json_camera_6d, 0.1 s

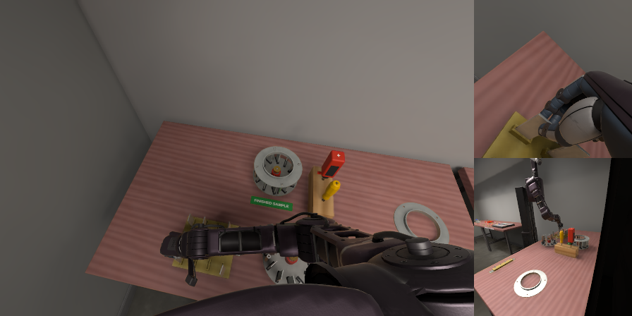R -183 293 669, 0 55 84, -98 -16 11, 2, tips 13 32 105, 20 47 106, 5 47 106, -8 34 56, -18 33 50. Base. Head -14 56. Camera 797, 0 -55 -83
{"arm": {"position": [-0.183, 0.293, 0.669], "rotation": [-0.195, 0.819, -0.539, -0.981, -0.162, 0.109], "gripper": 0.002, "thumb": [0.013, 0.032, 0.105], "index": [0.020, 0.047, 0.106], "middle": [0.005, 0.047, 0.106], "ring": [-0.008, 0.034, 0.056], "little": [-0.018, 0.033, 0.050]}, "base": [0.000, 0.000, 0.000], "head": [-0.236, 0.986]}

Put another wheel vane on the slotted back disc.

{"arm": {"position": [-0.182, 0.291, 0.668], "rotation": [-0.195, 0.819, -0.539, -0.981, -0.162, 0.109], "gripper": 0.000, "thumb": [0.013, 0.035, 0.104], "index": [0.020, 0.045, 0.105], "middle": [0.005, 0.045, 0.105], "ring": [-0.009, 0.034, 0.056], "little": [-0.018, 0.033, 0.050]}, "base": [0.000, 0.000, 0.000], "head": [-0.236, 0.986]}
